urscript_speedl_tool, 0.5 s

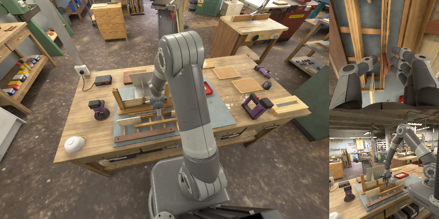R -52 759 555, -2 100 8, -20 -8 98, 36, tips 0 -30 176, 30 28 179, 0 28 178, -30 29 178. Base. Head -11 53. Camera 847, 0 80 60, 100 0 0

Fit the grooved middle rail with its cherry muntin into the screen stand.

speedl(in_tool([-0.001, -0.005, 0.069, 0.00, 0.00, 0.00]), a=5)
rq_move(195)
set_thumb([0.000, 0.000, 0.000])
set_index([0.000, 0.000, 0.000])
set_middle([0.000, 0.000, 0.000])
set_ring([0.000, 0.000, 0.000])
set_base([0.000, 0.000, 0.000])
set_head([0.00, 0.00])
